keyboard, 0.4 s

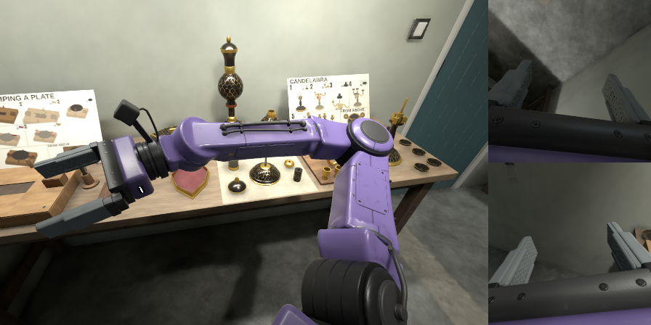R -266 217 214, -86 7 -51, -51 -24 82, 94. L -538 234 -233, 0 100 0, -62 0 -78, 94. Base. Head -52 37. Camera 564, 0 60 80, 100 0 0

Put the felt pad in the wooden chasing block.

B 31 0 1.2
